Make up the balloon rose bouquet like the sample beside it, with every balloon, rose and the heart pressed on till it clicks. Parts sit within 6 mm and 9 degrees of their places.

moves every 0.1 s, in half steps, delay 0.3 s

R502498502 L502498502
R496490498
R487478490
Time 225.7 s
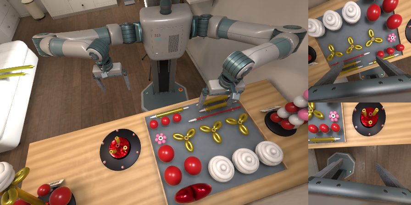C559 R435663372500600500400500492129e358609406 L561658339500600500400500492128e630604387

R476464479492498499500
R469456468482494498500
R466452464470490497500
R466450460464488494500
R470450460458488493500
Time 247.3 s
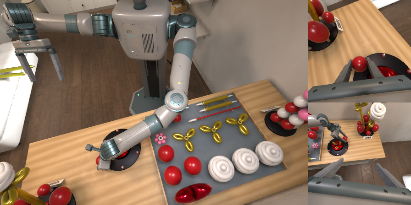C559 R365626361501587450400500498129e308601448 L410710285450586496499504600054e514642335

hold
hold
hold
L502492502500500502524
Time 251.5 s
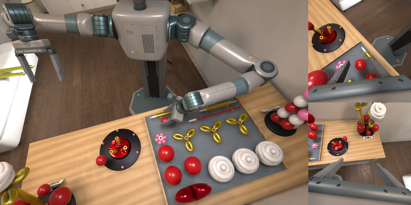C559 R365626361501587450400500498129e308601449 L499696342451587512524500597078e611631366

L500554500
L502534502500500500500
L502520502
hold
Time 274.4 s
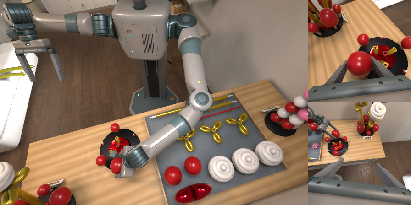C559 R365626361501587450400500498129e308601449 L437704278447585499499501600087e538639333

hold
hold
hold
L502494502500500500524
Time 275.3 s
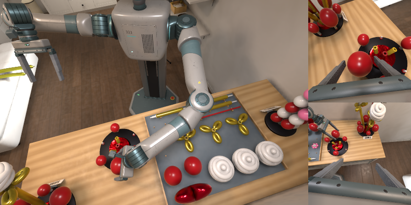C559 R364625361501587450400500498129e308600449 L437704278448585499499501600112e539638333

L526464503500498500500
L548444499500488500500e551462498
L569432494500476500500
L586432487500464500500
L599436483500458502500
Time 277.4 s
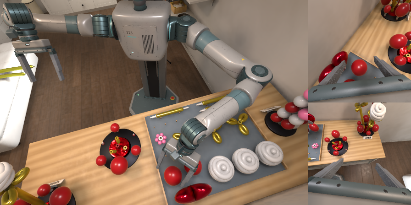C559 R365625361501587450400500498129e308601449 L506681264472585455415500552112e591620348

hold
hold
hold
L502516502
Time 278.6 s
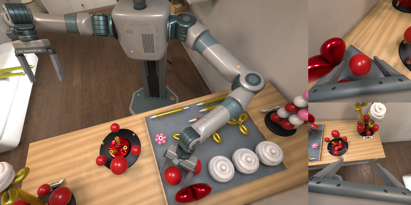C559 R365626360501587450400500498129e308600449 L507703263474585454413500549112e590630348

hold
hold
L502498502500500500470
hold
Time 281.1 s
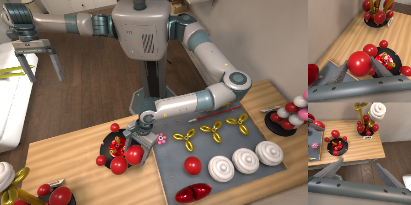C559 R364626361501587450400500498129e308601449 L458676285468585457420500560085e560616334

L379536559500508502500
L379540559500508502500
L381544557500508500500
L381546555500508500500
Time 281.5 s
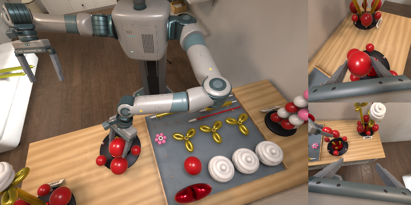C559 R364626361501587450400500498129e308601449 L439679293467585459423501563085e546617331

L385552554500508500500e390534510
L396556551500508502500
L425558538
L461556522500504502500
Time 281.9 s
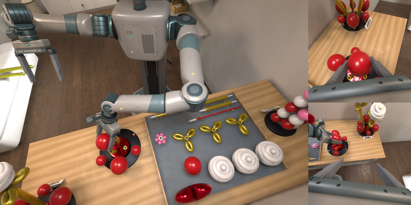C559 R364626361501587450400500498129e308601449 L418687303465585461426500567085e527623331

L489538509
hold
hold
hold
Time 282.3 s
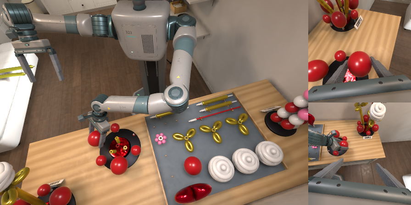C559 R364626361501587450400500498129e308601448 L404697310464585462428500570085e513629333

hold
L502500502500500500495
L502504502
L502508502
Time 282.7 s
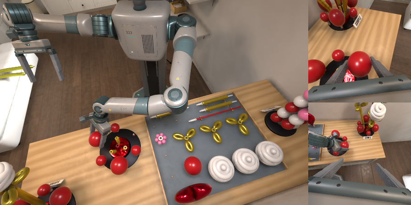C559 R364626361501587450400500498129e308601448 L403700310463585462429500570085e513631333

L502512502
L502516500
L502520500
L502530502
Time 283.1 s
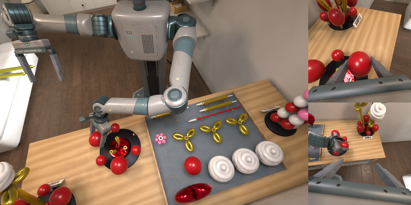C559 R364626361501587450400500498129e308601448 L403701310463585462429500570083e513632333

L502534502
L502526502
hold
hold
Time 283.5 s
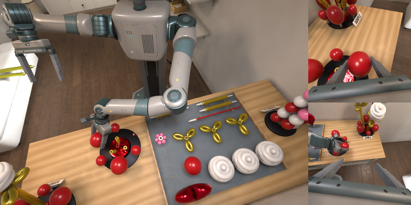C559 R364626361501587450400500498129e308601448 L403704310463585462429500570084e513634334

L502522502502500498493
L502510502
L502496502e496490500
L502494502
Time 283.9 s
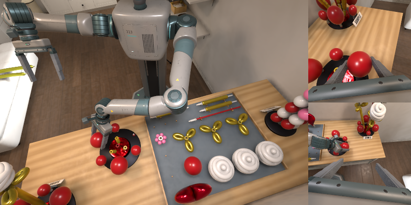C559 R365625361501587450400500498129e308601448 L404704310462584461429500570087e513635334

hold
hold
L502492502500500500524
hold
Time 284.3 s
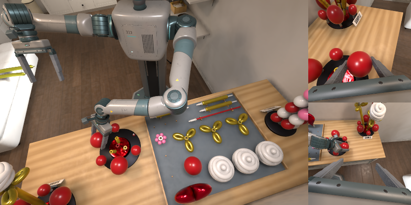C559 R364626360501587450400500498129e308601448 L404704310463585462429500570088e513634334

hold
L502498502
L504496502
L509482509
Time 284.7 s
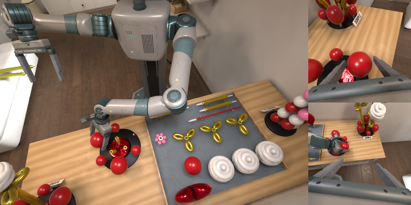C559 R364626361501587450400500498129e308600448 L403704310463585462429500570112e513633334

L520462516
L540434525
L561416527e558450486
L584412519e576444486
L602420503e596446489
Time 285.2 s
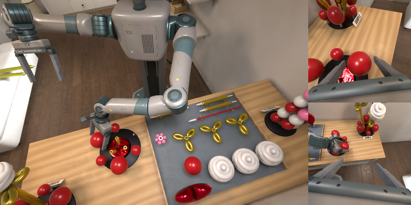C559 R364626360501587450400500498129e308600448 L405700311463585462429500570112e515630333

Re500500500 L616436489e611454494
L623448478e621466499
L626458468e626472504
L627466462e623480514
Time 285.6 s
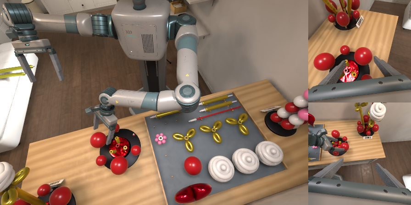C559 R364625361501587450400500498129e308600449 L416688314463585462428500570112e526623331

L627472458e625484518
Re500496502 L629478458e624486526
L630482456e619490531
Re501504494 L630488456e617492537
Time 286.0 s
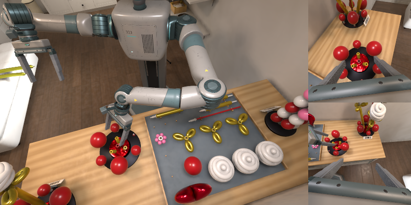C559 R365626361501587450400500498129e308601449 L440679308463585462429500570112e552617332

L628490456e612498541
Re501506492 L630496456e608500546
L630500456e603506550
L630508456e599508553
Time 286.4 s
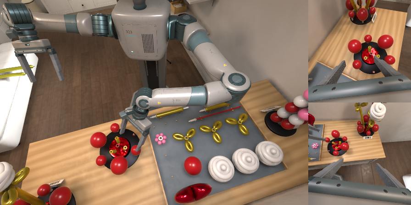C559 R365625361501587450400500498129e308600449 L461677301463585462429500570112e573616339

L628508456e591508554
L630516456e585510554
L628520456e577512553
L628524456e569510552
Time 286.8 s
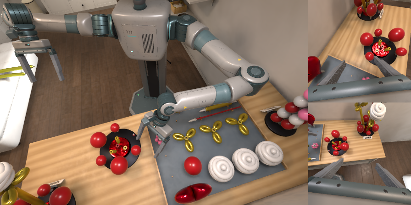C559 R364625361501587450400500498129e308600449 L483677293463585462429500570112e590616348

L626526456
L626526456
L625526458
L621526459
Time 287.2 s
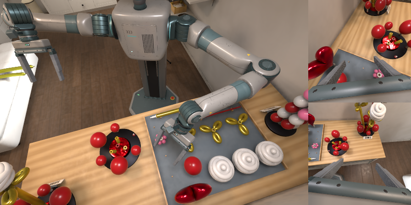C559 R365626361501587450400500498129e308601449 L502680286463585462429500570112e600618355

L600522467
L575516476
L542506487
hold
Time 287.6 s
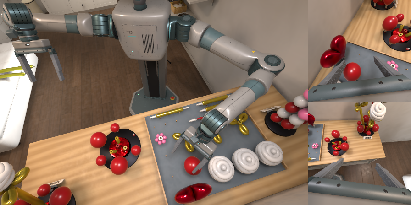C559 R365625361501587450400500498129e308601449 L523685279463585462429500570112e609620363

hold
L500498502
hold
L500502502
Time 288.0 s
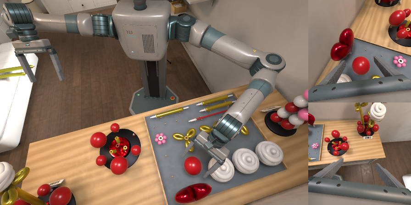C559 R365625361501587450400500498129e308601449 L533687275463585462429500570112e612622366

L500516502
L500536502e494510495
L500564502e493518493
L500584502
L500586502
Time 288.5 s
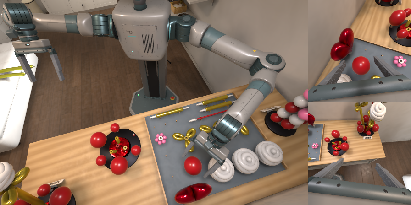C559 R365625361501587450400500498129e308601449 L533688275463585462429500570112e612622366

L500568500
L502542502
L502522502
hold
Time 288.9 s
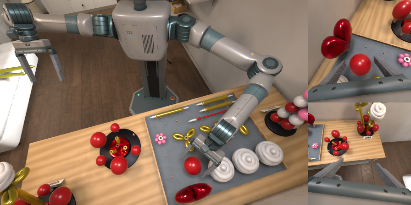C559 R365626361501587450400500498129e308601449 L532700275463585462429500570112e611626365

hold
hold
L500498502500500500470
hold
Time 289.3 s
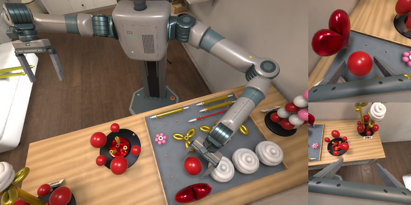C559 R365625361501587450400500498129e308601449 L533706275463585462429500570112e610629365

hold
L500498502
L500488502
L500470502
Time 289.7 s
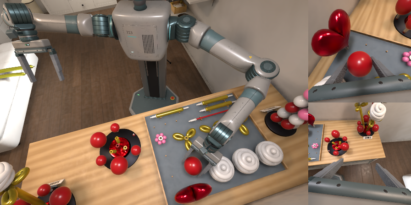C559 R365625361501587450400500498129e308601449 L533706275463585462429500570086e610629365

L500440502
L500410504500502500500
L491386509500508500500e506456503
L478376516500516500500e502448498
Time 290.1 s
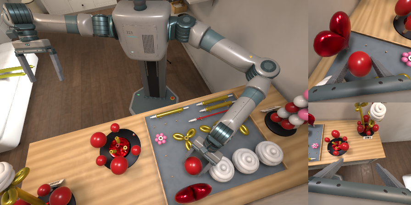C559 R365626360501587450400500498129e308601449 L533704275463585462428500570085e610628365

L454386529500520500500e493454493
L426412546500524500500e486466484
L405444558500524500500
L392478566500524500500
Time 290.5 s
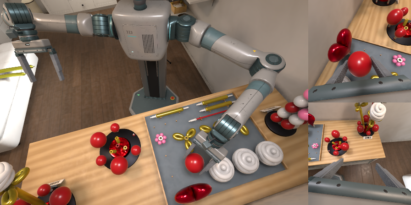C559 R365626361501587450400500498129e308601449 L529683277461585464433500575084e612619366

L386504568500522500500
L386522570502520500500
L388532570502518500500e454514459
L390538568502516502500e452512458
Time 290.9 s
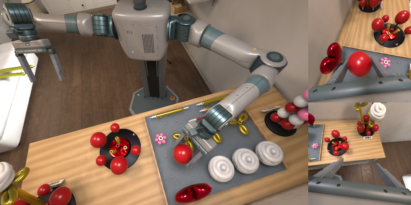C559 R365626361501587450400500498129e308601449 L512677287457585470444501583084e608617361

L390540568500516502500
L390540568500516502500
L390538568500516500500
L390538568500516500500
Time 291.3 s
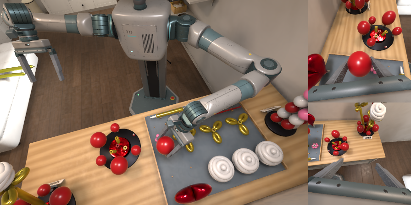C559 R365626361501587450400500498129e308600449 L495682297454585474452500588085e602619356

L390540568500516500500
L390540568500516502500e417528454
L392540568500516502500
L394536567500516502500
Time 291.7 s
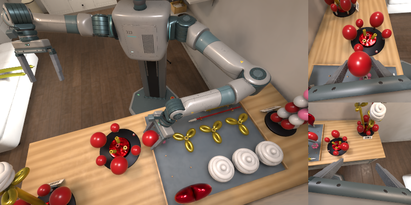C559 R365626361501587450400500498129e308601449 L474690309452585479461500592084e588624346

L407534560500514500500
L426526546500512500500
L452516531500508500500
L476508517
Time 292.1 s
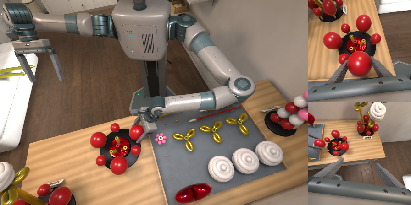C559 R364626361501587450400500498129e308601449 L456697320450585484470500595084e574629339

hold
hold
hold
hold
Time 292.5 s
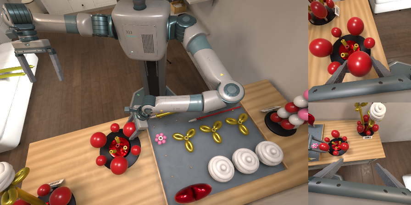C559 R364626361501587450400500498129e308601449 L449699324449585486473500596086e568631338

L504502500
L504506500498500500500
L506510501
L504512502
L502516502
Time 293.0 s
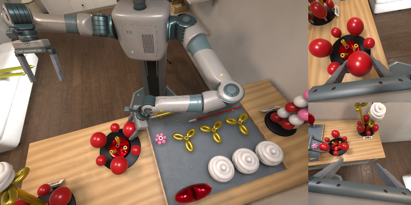C559 R364626361501587450400500498129e308601449 L449700324449585486473500596088e568631338

L502520502
L502528502
L502534502
L502528502
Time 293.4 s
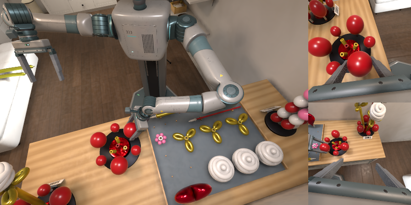C559 R364626361501587450400500498129e308601449 L450703324449585485473501596088e568633338

hold
hold
L504522500
L504510502e492496497
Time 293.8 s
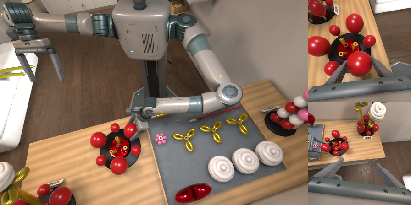C559 R365625361501587450400500498129e308600449 L449704324448584485473501596088e568635338

L504496502e494484495
L504492502e494484495
L502492502
hold
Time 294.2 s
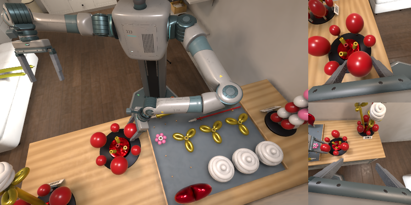C559 R364626361501587450400500498129e308600449 L450704324449585485473501596088e568635338

hold
hold
L502492502500500500524
hold
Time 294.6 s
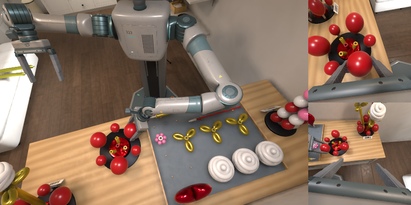C559 R364626360501587450400500498129e308601449 L450704324450585485473501596088e568634338

hold
hold
L506498501
L516482504
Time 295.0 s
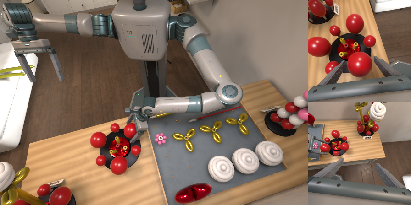C559 R364625361501587450400500498129e308601449 L449703324450585485473501596112e567633338

L527464509502500498500
L546452519504500486500
L561450527507500473500
L576464539510500461500
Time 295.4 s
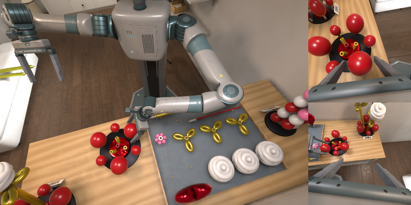C559 R364626360501587450400500498129e308601449 L451702324450585485473501596112e568633338

L583480546513500455500
L591496554515500451500
L594504557515500451500e475446491
L598510561514500449500e469456490
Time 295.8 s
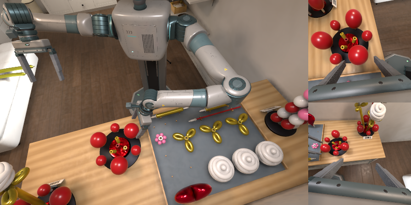C559 R364626361501587450400500498129e308601449 L462695330466594489473501596112e570621337

L600514563514500449460e471466491
L599520565514500449460e467480490
L600518563515500451460e467484492
L599518565515500451465
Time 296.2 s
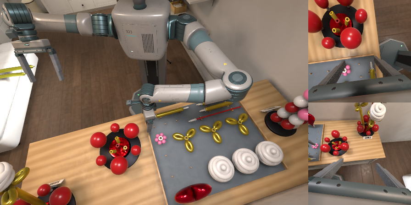C559 R365625361501587450400500498129e308600449 L476696338490599496473501596112e567614336

L599518565514500451500
L597518565514500451500
L596520563514500449500
L588524558514500451500
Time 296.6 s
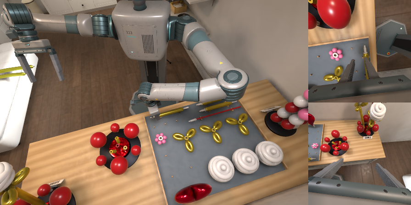C559 R364626361501587450400500498129e308601449 L492699349518598505473500596039e562611335

L579528551513500453500
L555536534510500465500
L532542520506500479500
L513532508
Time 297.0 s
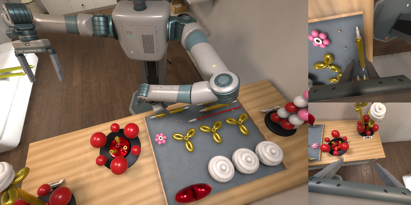C559 R364626361501587450400500498129e308601449 L508703359545589512473500596039e556613333

L506518503
hold
hold
hold
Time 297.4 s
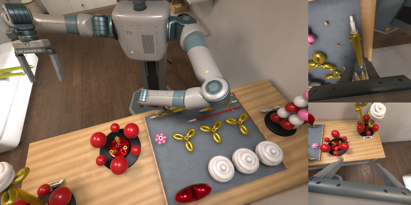C559 R364626360501587450400500498129e308601449 L513709362556582515473500596039e551619332

L500514500
L500528500
L502540502
L502542502
L502532502
